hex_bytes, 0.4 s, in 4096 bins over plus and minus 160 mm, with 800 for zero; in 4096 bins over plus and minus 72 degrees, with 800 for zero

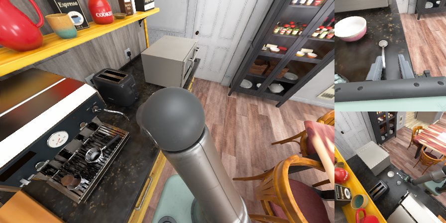R -14 564 453, 34 50 80, 92 0 -39, 32. Base. Camera 1521, 0 76 64, 100 0 0

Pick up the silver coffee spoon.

7D978F7FD80C8007F9B55800800800
